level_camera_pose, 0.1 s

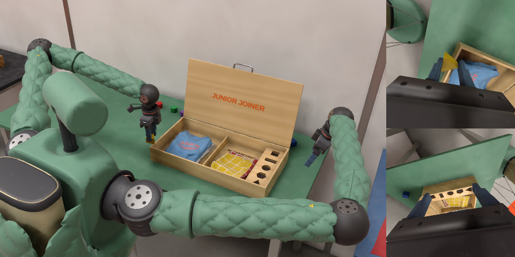R 465 960 1222, -29 94 17, -49 0 -87, 100. L -186 1005 1423, -1 100 0, 35 0 94, 37. Base. Camera 1172, 0 56 83, 100 0 0
R616740555471594517451500413100 L454751606499600500535500594037 B500500500

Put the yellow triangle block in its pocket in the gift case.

L465751601500600500537500593034
